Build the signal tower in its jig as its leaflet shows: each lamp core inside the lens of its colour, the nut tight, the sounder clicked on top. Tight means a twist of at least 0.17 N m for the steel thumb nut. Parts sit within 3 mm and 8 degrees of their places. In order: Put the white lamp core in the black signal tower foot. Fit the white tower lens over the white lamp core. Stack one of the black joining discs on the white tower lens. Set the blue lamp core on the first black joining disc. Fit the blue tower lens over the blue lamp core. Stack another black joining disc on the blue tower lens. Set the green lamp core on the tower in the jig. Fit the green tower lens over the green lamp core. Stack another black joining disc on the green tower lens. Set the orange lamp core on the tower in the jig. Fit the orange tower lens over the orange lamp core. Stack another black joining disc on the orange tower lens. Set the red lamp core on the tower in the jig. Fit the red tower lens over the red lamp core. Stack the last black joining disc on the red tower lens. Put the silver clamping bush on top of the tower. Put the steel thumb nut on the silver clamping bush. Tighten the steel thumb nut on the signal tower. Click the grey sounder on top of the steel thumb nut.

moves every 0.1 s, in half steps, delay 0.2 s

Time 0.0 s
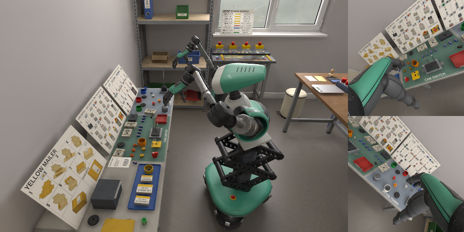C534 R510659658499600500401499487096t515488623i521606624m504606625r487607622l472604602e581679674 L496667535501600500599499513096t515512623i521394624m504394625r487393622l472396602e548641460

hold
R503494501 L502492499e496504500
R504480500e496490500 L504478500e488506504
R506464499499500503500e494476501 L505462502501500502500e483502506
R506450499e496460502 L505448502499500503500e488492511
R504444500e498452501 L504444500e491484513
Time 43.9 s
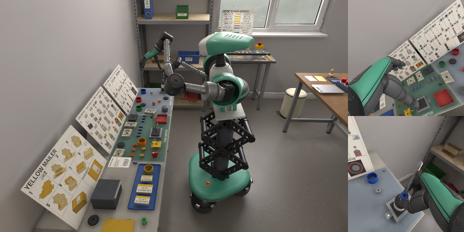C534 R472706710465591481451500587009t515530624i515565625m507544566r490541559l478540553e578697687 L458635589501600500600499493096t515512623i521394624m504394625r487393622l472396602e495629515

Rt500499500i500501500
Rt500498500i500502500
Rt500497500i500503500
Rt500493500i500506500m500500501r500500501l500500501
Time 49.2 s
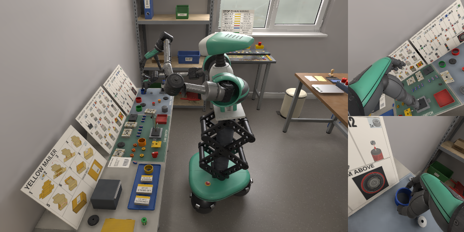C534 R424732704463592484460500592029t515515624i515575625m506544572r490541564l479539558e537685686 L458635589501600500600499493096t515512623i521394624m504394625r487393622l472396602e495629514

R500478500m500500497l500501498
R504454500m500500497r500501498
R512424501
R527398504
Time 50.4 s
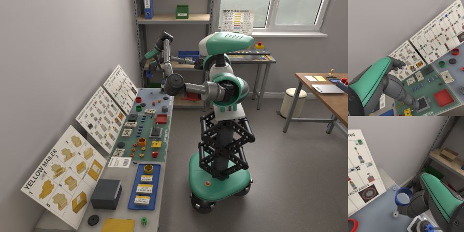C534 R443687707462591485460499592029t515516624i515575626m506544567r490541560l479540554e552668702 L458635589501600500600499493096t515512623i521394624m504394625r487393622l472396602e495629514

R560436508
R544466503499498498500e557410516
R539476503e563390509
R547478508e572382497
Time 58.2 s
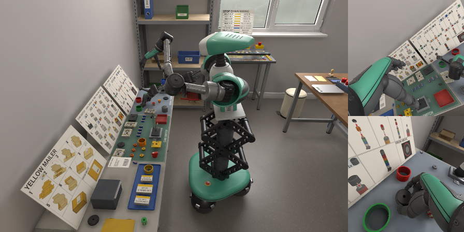C534 R430735648461592491480501598030t516516624i515577625m506544569r491541562l479540556e526689672 L458635589501600500600499493096t515512623i521394624m504394625r487393622l472396602e495629514

R514414524e506470538
R531402549500498500500e523464560
R547400570500496500500t501505500i500496500
R557402586
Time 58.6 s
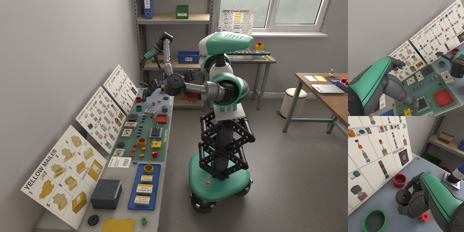C534 R431724650461592491479500598030t515516624i515577625m506544569r491541562l479540556e526685676 L458635589501600500600499493096t515512623i521394624m504394625r487393622l472396602e495629514

R560404588499494498500
R560404588
R559404587500494500500e570434568
R558404587500494500500e574426561
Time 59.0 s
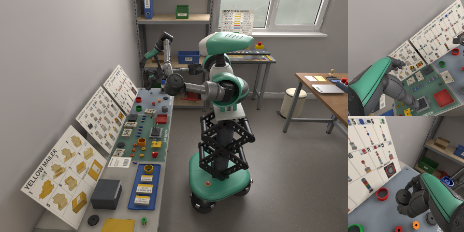C534 R443702667461591490475500597029t515516624i515578625m506544569r491541562l479540556e536677690 L458635589501600500600499493096t515512623i521394624m504394625r487393622l472396602e495629514

R558404587e579420554
R559404587499496498500
R560406588499494498500
R562418592
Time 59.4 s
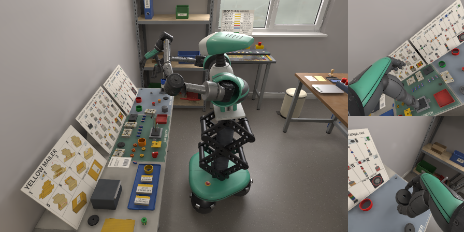C534 R453686682461591489472500596029t516516624i515578625m506544569r491541562l479540556e551663703 L458635589501600500600499493096t515512623i521394624m504394625r487393622l472396602e495629514

R563432594500496500500
R559460587e603384495
R551482570
R531496543
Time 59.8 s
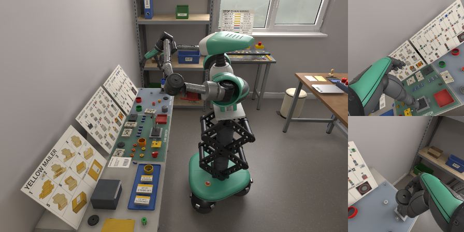C534 R467669702462592488469500595029t516516624i515578625m506544569r491541562l479540556e571642708 L458635589501600500600499493096t515512623i521394624m504394625r487393622l472396602e495629514

hold
hold
R500500500
hold
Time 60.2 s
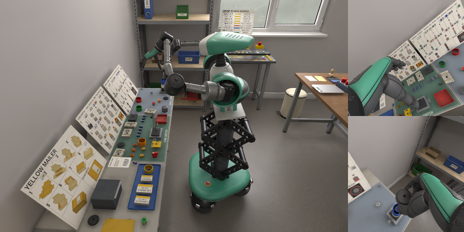C534 R472668709462592487469500595029t516516624i515578625m506544569r491541562l479540556e582630706 L458635589501600500600499493096t515512623i521394624m504394625r487393622l472396602e495629514

R502504499
R500512500
R500522500
R500526500
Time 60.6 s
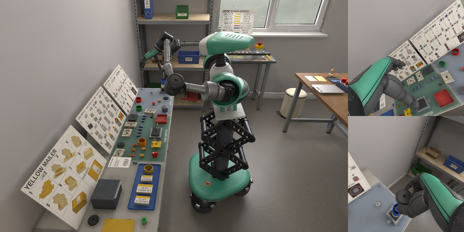C534 R472668709462592487469500595029t516516624i515578625m506544569r491541562l479540556e582630706 L458635589501600500600499493096t515512623i521394624m504394625r487393622l472396602e495629514

R500538500
R500558500
R500578500
R500590500
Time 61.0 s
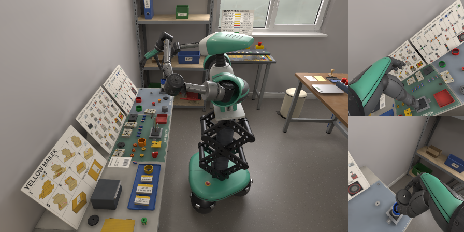C534 R472674709462592487469500595029t516516624i515578625m506544569r491541562l479540556e583630706 L458635589501600500600499493096t515512623i521394624m504394625r487393622l472396602e495629514

R500596500
R502594499
R502582499
R502562499
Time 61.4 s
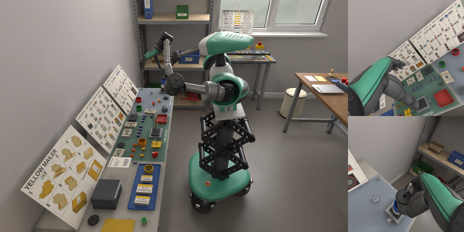C534 R472693709462592487469501595029t516516624i515577625m506544569r491541562l479540556e581632707 L458635589501600500600499493096t515512623i521394624m504394625r487393622l472396602e495629514

R500540500t500502500i500498500
R500522500t500499500i500499500
R500508500i500501500
Rt500498500i500502500
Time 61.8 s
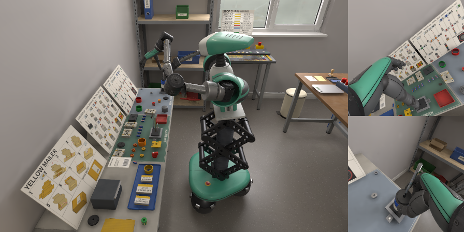C534 R472704709462592487469501595030t516516624i515578625m506544569r491541562l479540556e578635707 L458635589501600500600499493096t515512623i521394624m504394625r487393622l472396602e495629514

Rt500498500i500503500
Rt500497500i500503500
Rt500493500i500506500m500500502r500500502l500500502
Rt500494500m500500503
Ri500504500m500500504r500499503
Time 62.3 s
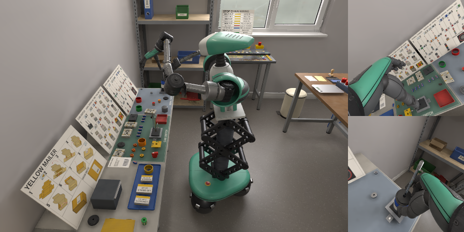C534 R472706709462592487469501595035t515513624i515581625m506544569r491541562l479540556e578636707 L458635589501600500600499493096t515512623i521394624m504394625r487393622l472396602e495629514

Rr499500502l500500502
Rm500500502r499500502 Li499500500m500507500r500502500
Rr500500501 Li497500500m500533494r500520501l501508504
Rr500499501l500499501 Li495500500m501556473r501552487l503537506
Li495500500m502551457r502563457l507561486
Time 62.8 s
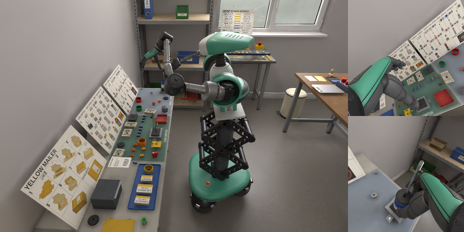C534 R472706709462592487469501595042t515507624i515586626m506544573r490541565l478540559e578636707 L458635589501600500600499493096t515512623i521394624m504395625r487394622l472396602e495629514

Lm502528460r502543447l506555457
Lm501508478r502515460l504527453
Lm501503492r501501486l501504471
Rl501500500 Lm500501495r500500498l500499493
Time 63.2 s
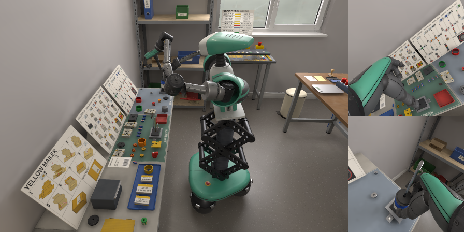C534 R472706709462592487469501595043t515507624i515586626m506544574r490540566l478539560e578636707 L458635589501600500600499493073t515512623i515395624m506455585r489460584l478457590e495629514

Lm500500496r500499497l501499497
Lr500500498
Lr500500498
Lr500500499
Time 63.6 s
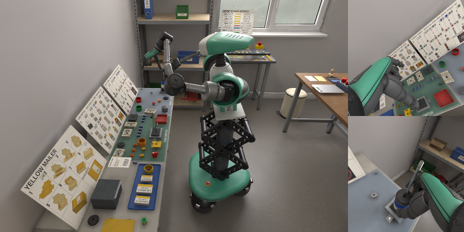C534 R472706709462592487469501595043t515507624i515586626m506544574r490540566l479539560e578636707 L458635589501600500600499493072t515512623i515395624m506457575r490460569l479461561e495629514

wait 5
R530492510 L501512470502496499500t500499500i500501500e507496465
R557480516 L502526438503490501500t500497501i500503501e519490426
R572460502500496500500 L504540402505484502500e536486385
R567442473500492500500 L507546380507480501500t500496501i500503501e549496375
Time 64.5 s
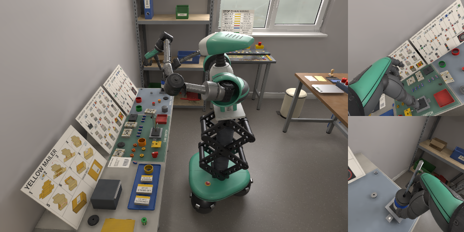C534 R473705710462592487469501595043t515507624i515586626m506544574r490540566l479539560e579634707 L458636588501600500600499494072t515512623i515395624m506456575r490460566l479461559e495629512

R551418445500486500500 L506552369508478498500e556518375
R527400428500480500500 L504554370508478498500t500496501i500504501e559536390
R492390426499476498500 L503556373506478499500t500496501i500506502m500500499e567542397
R459388433499476498500 L501556374507478501500t500489502i500513502m500500497r500500498l500500499
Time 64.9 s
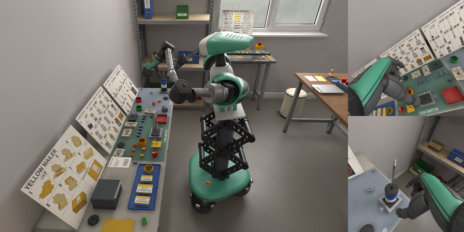C534 R486695706463592485464500593043t515507624i515586625m506544574r490540566l479539560e591618701 L459644566500600505600500507066t515508624i515398625m506456575r490460566l479461559e504629489

R434388441499478498500 L502554376507478501500t500498500i500502500m500501500r500500499l500501500
R422394448500480500500 L503554373504478500500t500489501i500511501m500500499r500500498l500500499
R428412456500482500500 L503554373504478500500t500505498i500495498m500500501r500500501l500500501
R443432466498486501500 L503554373505478502500t500501499i500500499
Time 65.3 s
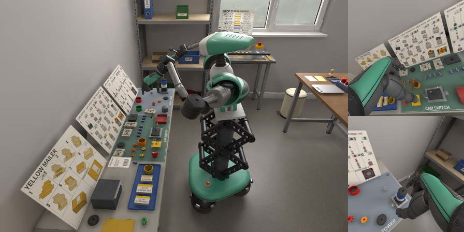C534 R481673692466592481450500587043t515507624i515586626m506544574r490540566l479539560e592616699 L459656541498599511598499522052t515500626i515409627m506456573r490460565l479461559e519638468

R469460482498492501500 L506554374508478503500t500502499m500500501
L508552373506480504500t500491501i500508501m500500499r500500499l500500499
L508552373505480502500t500474500i501524500m500500497r500500497l500500497
L506552374505478502500t500498499i500503499m500500501r500499500l500501500
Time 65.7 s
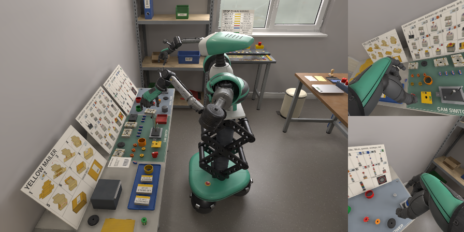C534 R470659685468592477443500582043t515507624i515586625m506544574r490540566l479539560e580625705 L460666518496599514594499535055t515501625i515407626m506456574r490460566l479461559e541643456

L503554373506478504500t500503499i500495499r500500501l500500501
L503556373506478504500t500506499i500493499m500500502e580500493
L503554373504478504500i500499500
L504552375505478506500t500499500
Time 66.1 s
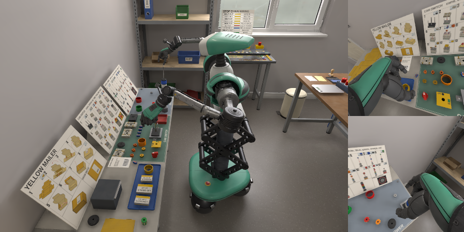C534 R469658685468592477442500582043t515507624i515586625m506544574r490540566l479539560e580625705 L461678490491598518587499550040t515491625i515416626m506457574r490460565l478461559e561643451

L506554374504478504500t500497500i500504500
L506554374504476504500i500503500
L504554375504476504500t500494500i500505500
L504556375505478506500t501483498i501516498m500500497r500499498l501500498
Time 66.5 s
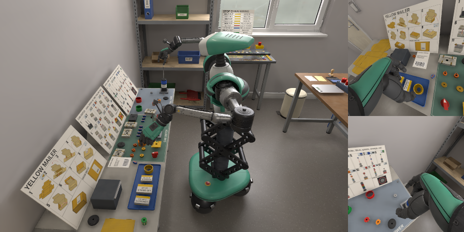C534 R469658685468592477442500582043t515507624i515586625m506544574r490540566l479539560e580625705 L461689464485597520578499562040t515491625i515416626m506456574r490460566l478461559e572642452

L504556375505478506500t500498500i500502500m500500501r499500500l501500500e497508499
L504554375505478506500t500491499i500511499m500500499r500500499l500500499
L502554376504478507500t499505501i499494501m500500502r500500501l500500501
L504556375503478505500t499502500i499499500
